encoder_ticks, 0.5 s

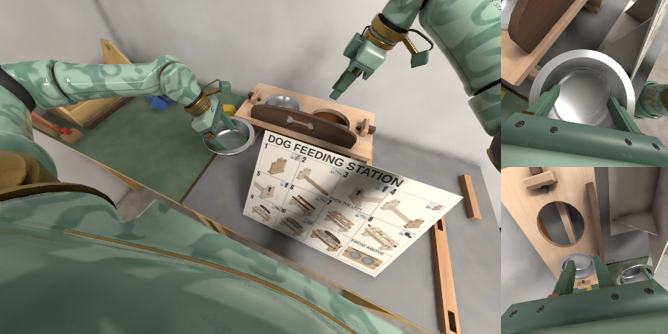R joints 95 2 -65 48 -137 119 95, 595 -1 308, 0 26 -96, -100 0 0, 34. L joints 82 74 -87 121 -103 65 -44, 419 245 181, 17 -47 -87, -93 -36 1, 87. Torso joints 351. Base. Camera 125 30 573, 48 23 -84, 43 -90 0
3124,2070,1306,2596,486,3399,3128,34,2980,2891,1055,3428,872,2785,1550,87,351,0,0,2048

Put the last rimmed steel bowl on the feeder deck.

3124,2070,1306,2595,486,3398,3127,34,2980,2890,1055,3428,872,2785,1550,92,351,5,-5,2048
